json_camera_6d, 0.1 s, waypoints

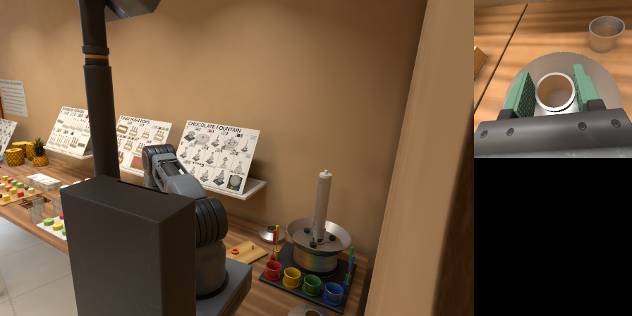R -283 294 1305, 25 8 96, 96 12 -26, 51. Base. Camera 727, 4 -96 -28
{"arm": {"position": [-0.283, 0.294, 1.305], "rotation": [0.136, -0.989, 0.050, 0.959, 0.119, -0.258], "gripper": 0.051}, "base": [0.000, 0.000, 0.000]}

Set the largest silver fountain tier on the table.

{"arm": {"position": [-0.283, 0.299, 1.306], "rotation": [0.137, -0.989, 0.050, 0.959, 0.120, -0.258], "gripper": 0.041}, "base": [0.000, 0.000, 0.000]}
